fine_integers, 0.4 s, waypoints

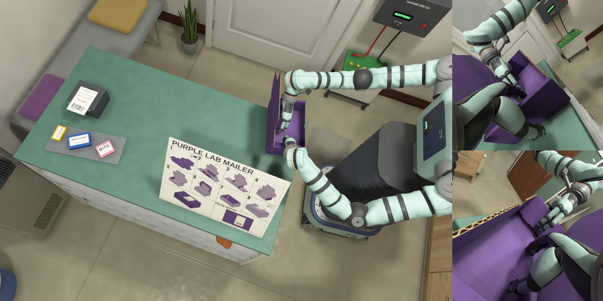R 590 -32 894, 10 2 -100, -8 100 1, 60, tips 12 2 104, 17 75 105, 3 75 105. L 552 107 917, 1 -2 -100, -22 98 -3, 55, tips 13 -9 105, 18 -76 105, 3 -77 105. Base. Camera 771 665 2101, 2 -38 -92, -97 -23 8
58953,-3173,89431,-1283,30416,237,6000,1181,240,10386,1718,7505,10487,349,7495,10485,55191,10693,91721,-3454,31197,-394,5491,1314,-886,10510,1775,-7556,10546,337,-7717,10496,0,0,0

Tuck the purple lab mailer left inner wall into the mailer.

58993,-3269,88114,-1281,30451,71,5780,1290,400,10413,1750,7475,10536,352,7517,10487,55692,11196,91289,-2176,31367,-84,4256,1321,-1478,10439,1785,-6749,10539,364,-7052,10497,0,-3,-1
